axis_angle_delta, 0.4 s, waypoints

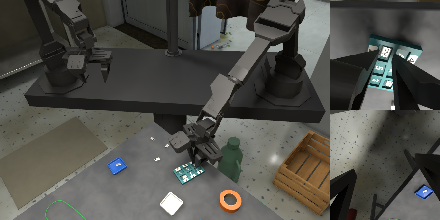R 256 -217 190, 1 -1 -100, -9 100 -1, 66. L 440 139 22, 15 -20 -97, 80 60 0, 16. Camera 902 135 684, -72 -13 -68, -13 99 -5

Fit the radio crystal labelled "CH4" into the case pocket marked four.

right rotation: -0.89 0.27 0.36 0.2
left position: -1.5 -2.2 2.3; rotation: 0.19 0.01 -0.98 12.9; gripper: 1.9
